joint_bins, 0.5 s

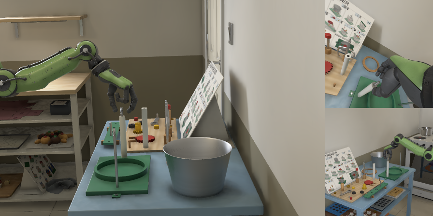R joints 34 14 81 -80 19, 650 -295 191, 0 0 -100, 92 -39 0, 34, tips 15 22 125, 24 71 125, 6 72 125, -10 41 66. Torso joints 806. Base. Camera 544 -1850 571, 15 96 -24, 99 -16 -3

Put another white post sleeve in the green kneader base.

167 101 72 152 87 90 128 128 128 128 128 128 128 128 128 128 128 128 128 128 128 128
